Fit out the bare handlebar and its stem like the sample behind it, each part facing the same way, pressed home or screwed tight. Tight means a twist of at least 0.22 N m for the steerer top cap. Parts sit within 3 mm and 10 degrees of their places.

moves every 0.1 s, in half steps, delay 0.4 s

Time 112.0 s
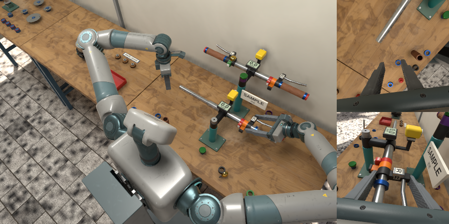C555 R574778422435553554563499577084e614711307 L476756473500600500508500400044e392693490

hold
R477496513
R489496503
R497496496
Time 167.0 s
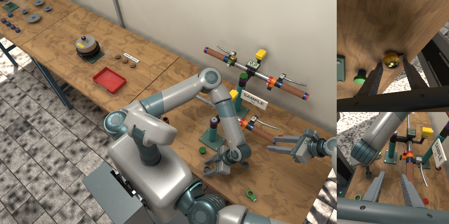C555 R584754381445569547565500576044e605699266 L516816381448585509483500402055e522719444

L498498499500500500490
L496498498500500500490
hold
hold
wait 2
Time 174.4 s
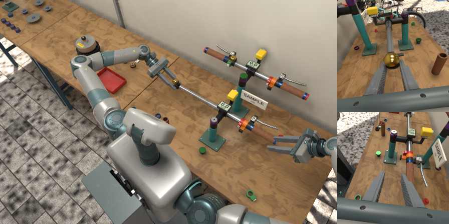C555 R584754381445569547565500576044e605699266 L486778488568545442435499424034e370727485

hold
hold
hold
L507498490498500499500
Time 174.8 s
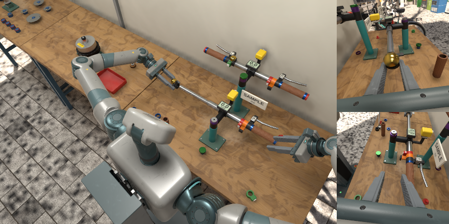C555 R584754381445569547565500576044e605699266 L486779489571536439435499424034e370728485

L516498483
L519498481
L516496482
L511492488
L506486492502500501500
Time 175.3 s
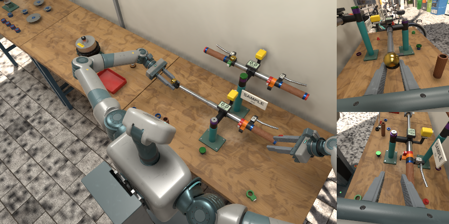C555 R584754381445569547565500576044e605699266 L486779488571535439435499424034e371728485

L502484492510500512500
L501488494518502521500
L502490492520502522500
L505492491518502518500
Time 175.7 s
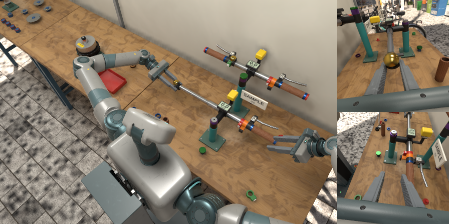C555 R584754381445569547565500576044e605699266 L489778486571535439435499424034e371728486

L505492491
hold
L501492494500500500500
hold
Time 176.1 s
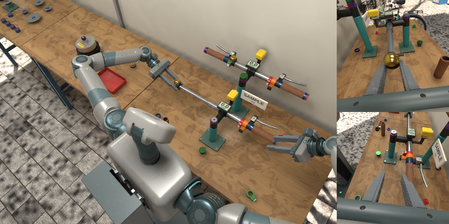C555 R584754382445569547565500576044e605699266 L490778486566549443436499424034e371726486

hold
hold
L518494478
Re501500507 L536494462e526494516
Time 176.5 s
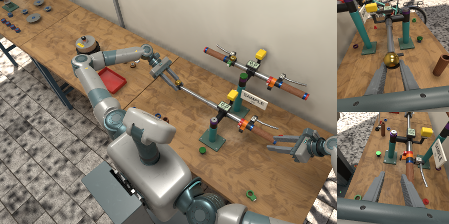C555 R584754382445569547565500576044e605699266 L490778485564553445436499423034e371726486

L555494447
L561494439
L567496436
L567498436
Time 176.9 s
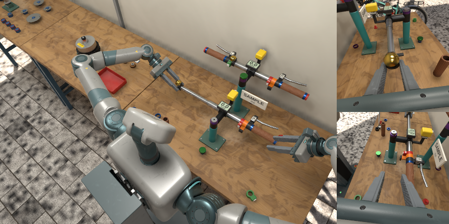C555 R584754382445569547565500576044e605699266 L493778483565553445436499423034e372725486

L567498436
L566500438
L566500438
L565500437e569492527
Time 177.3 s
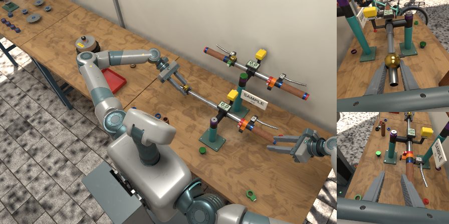C555 R584754381445569547565500576044e604699266 L504777474565553445436499423034e379725490

L559500443e563490522
L551498450500502500500e561490518
L539498460e551494515
L530498468
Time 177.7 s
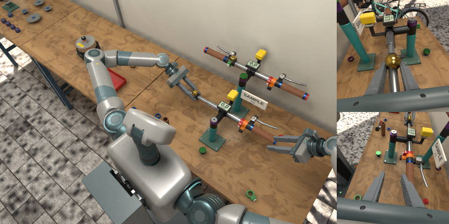C555 R584754381445569547565500576044e604699266 L516778464565553445436499423033e389724494

L526498473
L522498475
L522498475
L524498472
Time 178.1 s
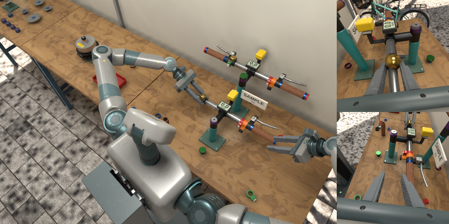C555 R584754381445569547565500576044e604699266 L524778457564553445435499424033e397723497

L524498472
hold
hold
hold
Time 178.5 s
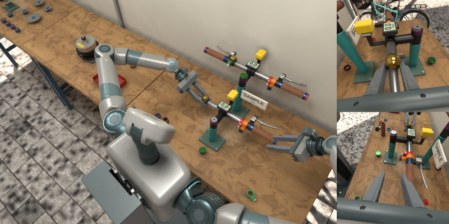C555 R583754383445569547565500576044e604699267 L525778456564553445435499424033e400722498

hold
L524498472
L518498478
L507498486
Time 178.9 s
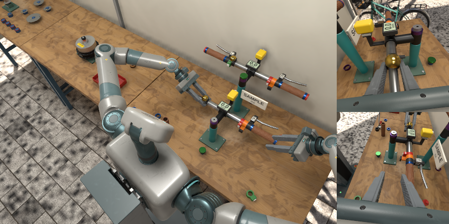C555 R583754382445569547565500576044e604699266 L525778456564553445435499424033e400722498

L499498493
L494498499
L491498500
hold
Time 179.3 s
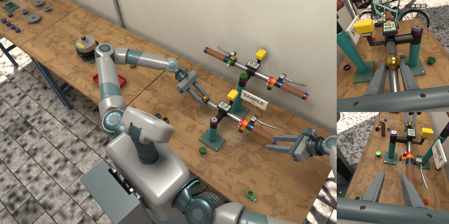C555 R583754382445569547565500576044e604699266 L525778456564553445435499424033e400722498

L494498499
hold
hold
hold
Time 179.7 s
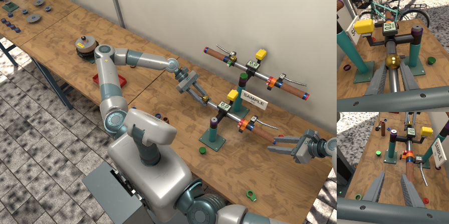C555 R584754381445569547565500576044e604699266 L525778456564553445435499424033e398723497

L493498501500500500510
L490498502500500500509
L490498502
hold
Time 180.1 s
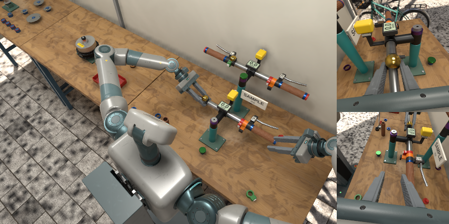C555 R584754381445569547565500576044e604699266 L525778456564553445435499424033e398723497

R499500497500498500514 L498498504
R498508486500490496500 L488488510
R494518472498482490523 L475478521
R486536457497472485500 L463470528
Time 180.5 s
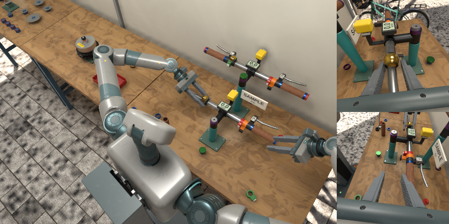C555 R584754381445569547565500576044e604699266 L523777456564553445435499424042e397723497

R479552449496464482503 L462468530
R474564446497458480500 L466472525
R475568449496456482500 L476478519
R474568450495454484500e515522524 L485488510
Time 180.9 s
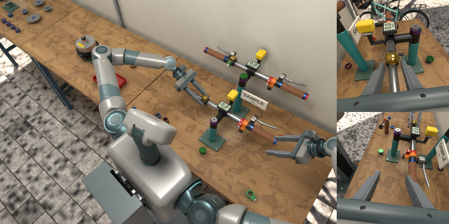C555 R583757378444572542558498581068e604699266 L521775459564553445435499424042e393723496

R476568451494454486500
R476566451496452487500
R475566453497452489500
R475564453496452491500
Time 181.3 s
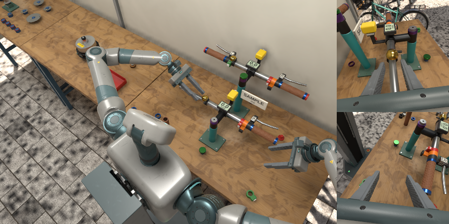C555 R579768369444578526535495593071e606702268 L516771463564553445435499424042e389722494

R475564453495452493500e515508544
R475566453495452497500e516510547
R475568453494452499500
R476568456495452502500
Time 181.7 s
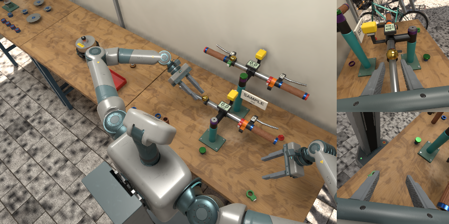C555 R575780361444583508507495600071e608706272 L516771463564553445435499424042e388722494

R476566456496454503500
R477562461495460504500
R479554467495466504500
R483542476498474504500
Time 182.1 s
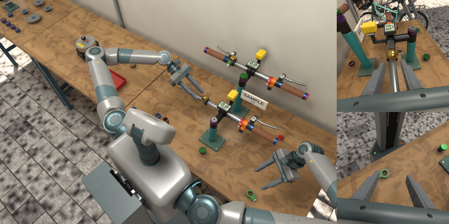C555 R571792353446583489479498598071e611708280 L516771463564553445435499424042e388722494

R489530483498482504500
R492516489499490502500
R497506494
hold
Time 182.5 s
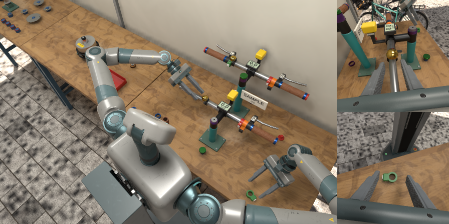C555 R568802348447581476458500591071e613713286 L516771463564553445435499424042e388722494

hold
hold
hold
R501500498
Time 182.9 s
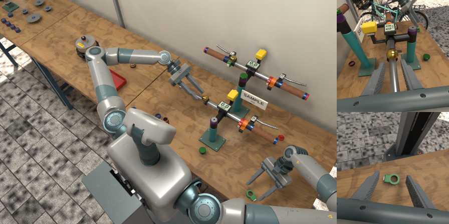C555 R567804346448581473454500589071e613714288 L516771463564553445435499424042e388722494

L498500499
hold
hold
R499498497
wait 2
R492522494
R485546490
R481556488
R484552492
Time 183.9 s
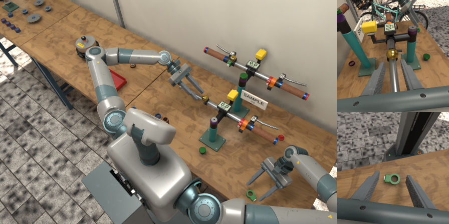C555 R567804346447581473454500589071e613714288 L516771463564553445435499424042e388722494

R488538494
R489528494e502522501
R494516495e500520500
Le508496502
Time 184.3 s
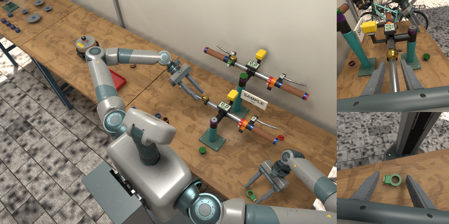C555 R565812345447581473454500589071e614718289 L516771464564553445435499424042e388722494

hold
R500498500501500498460
R498498499501500498460
R498498499500500500460
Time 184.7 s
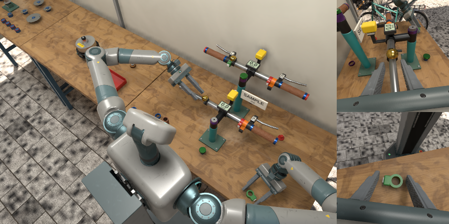C555 R564816344447581473454500589071e614722289 L516771463564553445435499424042e388722494

R498498499500500500490
R499500497500500500490
R499498497500500500490
hold
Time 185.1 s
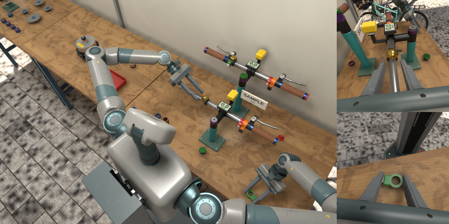C555 R564816344448581473454500589050e614721289 L516771463564553445435499424042e388721494

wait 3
R498480499
R496460503
R484444514
R465442532
R440454554
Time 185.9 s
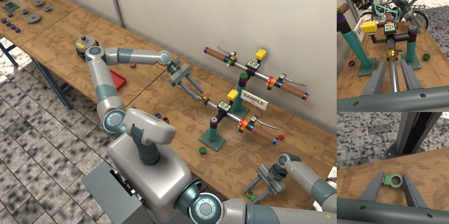C555 R564816344448581473454500589050e614721288 L516771463564553445435499424042e388721494

R423470575500500500500e509484599
R410484586500504500500e507490616
R406490589500506500500e502494621
R404496590502510501500e496500620
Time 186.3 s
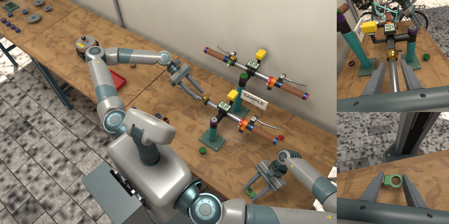C555 R560807348448581473454500589050e614717292 L516771463564553445435499424042e388721494

R404500588502510501500e493504618
R407504587502512501500
R414508583502512501500
R425512574502510501500
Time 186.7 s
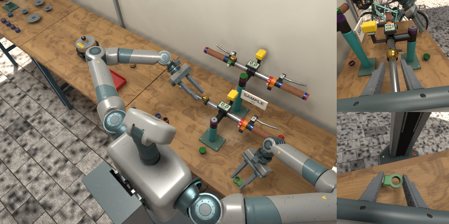C555 R546804362448581473456501590050e615715313 L516771464564553445435499424042e388721494

R439514561
R455516542503506499500e482514561
R471516525e489506539
R485512512
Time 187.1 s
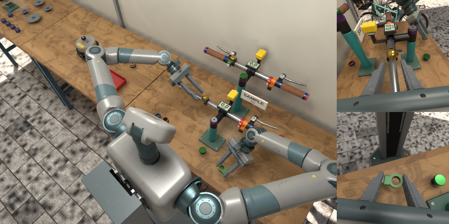C555 R530805377447581476461501592050e612717332 L516771464564553445435499424042e389721494

hold
hold
hold
hold
